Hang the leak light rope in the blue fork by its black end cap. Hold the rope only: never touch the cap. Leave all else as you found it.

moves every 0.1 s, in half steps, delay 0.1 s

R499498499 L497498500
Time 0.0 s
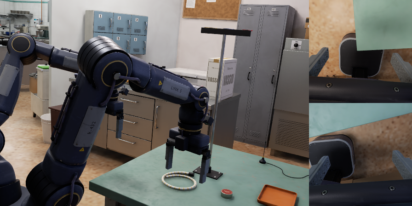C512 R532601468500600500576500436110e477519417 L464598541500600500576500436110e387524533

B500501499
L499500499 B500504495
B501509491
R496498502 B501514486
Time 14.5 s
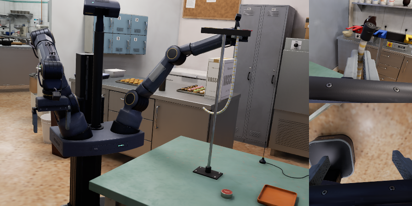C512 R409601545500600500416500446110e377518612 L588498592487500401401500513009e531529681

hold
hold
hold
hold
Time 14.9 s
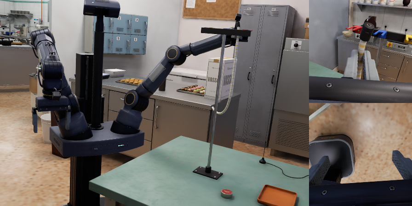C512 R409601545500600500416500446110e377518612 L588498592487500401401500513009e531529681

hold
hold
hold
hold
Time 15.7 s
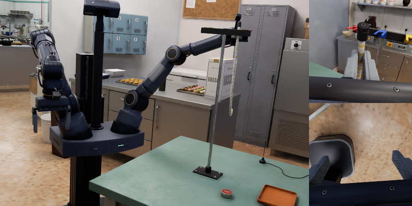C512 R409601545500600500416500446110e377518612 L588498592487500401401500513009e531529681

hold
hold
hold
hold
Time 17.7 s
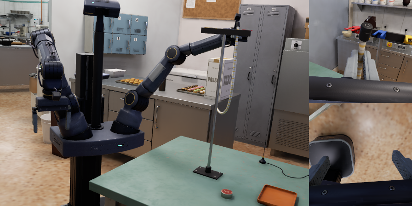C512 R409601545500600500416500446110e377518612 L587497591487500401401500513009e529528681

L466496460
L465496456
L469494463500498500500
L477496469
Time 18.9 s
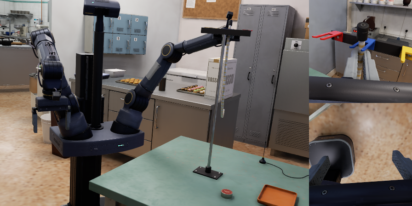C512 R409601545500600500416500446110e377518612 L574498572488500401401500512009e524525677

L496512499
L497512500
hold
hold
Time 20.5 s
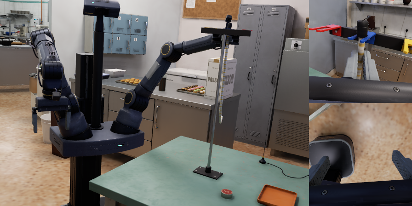C512 R409601545500600500416500446110e377518612 L574501571488500401401500512009e524525678

hold
hold
hold
hold
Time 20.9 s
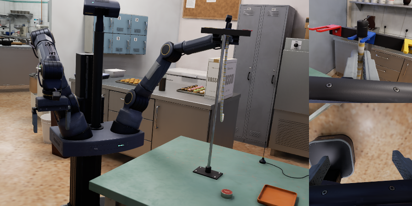C512 R409601545500600500416500446110e377518612 L574501571488500401401500512009e524525678

hold
hold
hold
hold
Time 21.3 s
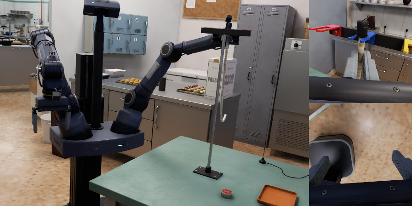C512 R409601545500600500416500446110e377518612 L574501571488500401401500512009e524525678

hold
hold
hold
hold
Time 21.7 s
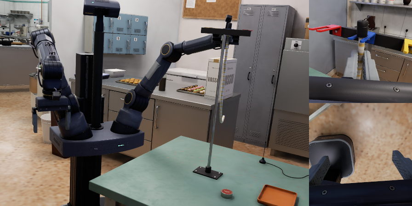C512 R409601545500600500416500446110e377518612 L574501571488500401401500512009e524525678

L499500501500500500531
hold
hold
hold
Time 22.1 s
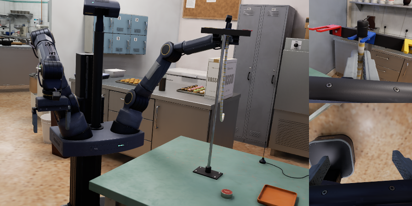C512 R409601545500600500416500446110e377518612 L574501571488499401401500512009e524525678

hold
hold
hold
hold
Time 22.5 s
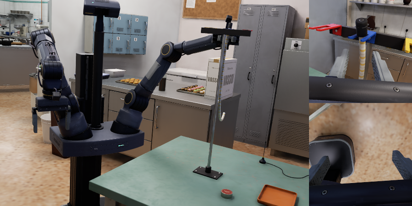C512 R409601545500600500416500446110e377518612 L574502571488500401401500512040e524525678

L502498510
L506498522
L512498542
L517498563
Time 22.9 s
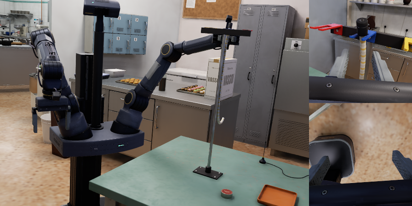C512 R409601545500600500416500446110e377518612 L575501574488500401401500512040e524524681

L523498577
L525498579
L523498566
L514498546
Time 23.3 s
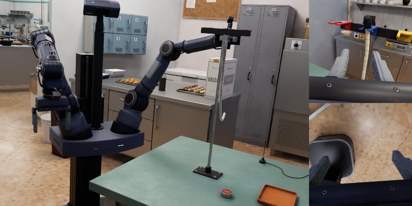C512 R409601545500600500416500446110e377518612 L580501590488500401401500512040e523523688

L506498528
L502498513
hold
hold
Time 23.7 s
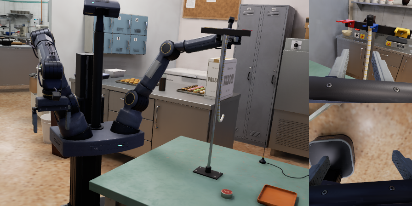C512 R409601545500600500416500446110e377518612 L582501595488500401401500512040e523523689

hold
hold
hold
hold
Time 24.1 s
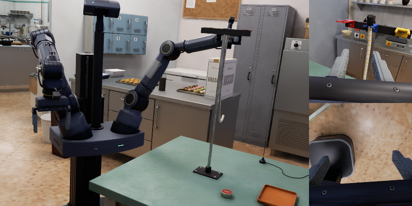C512 R409601545500600500416500446110e377518612 L582501595488500401401500512040e523523689

hold
hold
L497498503
hold
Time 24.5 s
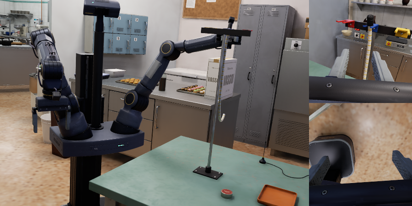C512 R409601545500600500416500446110e377518612 L582501595488500401401500512040e523523689

hold
hold
hold
hold
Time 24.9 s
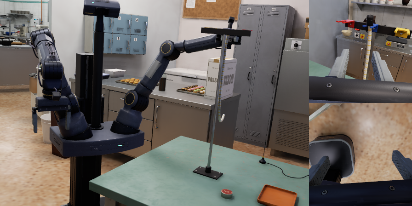C512 R409601545500600500416500446110e377518612 L582501595488500401401500512040e523523689

hold
hold
hold
hold
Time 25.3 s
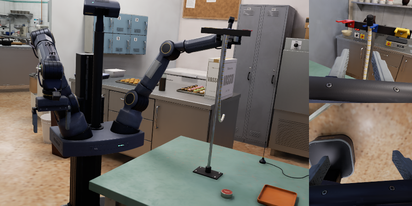C512 R409601545500600500416500446110e377518612 L582501595488500401401500512040e523523689

done
